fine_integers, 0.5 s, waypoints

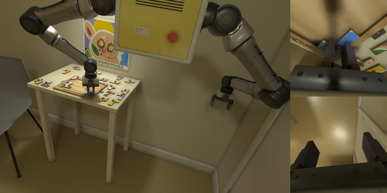R 325 -442 807, 0 0 -100, 0 -100 0, 94. L 166 373 786, 0 0 -100, 43 -90 0, 17. Base. Camera -719 -86 1340, 87 11 -49, 21 -97 14
32475,-44219,80710,31403,15,2,9400,16554,37260,78609,-30610,-6956,43,1743,0,0,0

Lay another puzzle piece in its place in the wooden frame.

32510,-44189,80720,31404,15,4,9400,16488,36403,81139,-30704,-6558,38,2242,5,3,-2
